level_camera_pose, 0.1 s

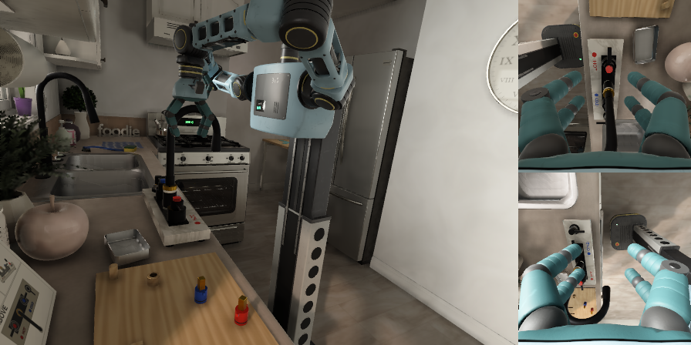R -250 -7 1157, -1 100 0, 88 0 48, 56, tips 19 -36 131, 19 36 131, -19 36 131, -19 -36 131. L -180 93 760, 0 100 0, -88 0 -48, 55, tips 19 36 131, 19 -36 131, -19 -36 131, -19 36 131. Base. Camera 412, 2 24 97, 100 -9 0
R438498539499600500588500548056t500500500i500500500m500500500r500500500 L455523440500600500412500452055t500500500i500500500m500500500r500500500 B500500500

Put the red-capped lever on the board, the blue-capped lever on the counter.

R437498540500600500588500548056i500501500m500501500r500499500 L454523440500600500412500452055
